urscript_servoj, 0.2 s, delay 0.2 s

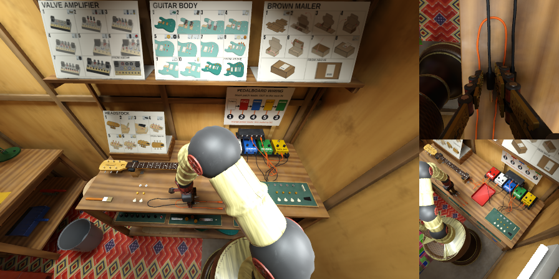R joints -35 18 30 110 0 22 128, 405 262 23, 0 0 -100, 100 -4 0, 20. Torso joints 246. Base. Camera 56 185 900, 70 -8 -71, -11 -99 0
servoj([-0.6110, 0.3119, 0.5243, 1.9233, -0.0061, 0.3826, 2.2291])
rq_move(216)
set_torso([0.246])
set_base([0.000, 0.000, 0.0000])

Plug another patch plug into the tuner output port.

servoj([-0.6130, 0.3157, 0.5290, 1.9226, -0.0061, 0.3687, 2.2355])
rq_move(235)
set_base([0.000, 0.000, 0.0001])
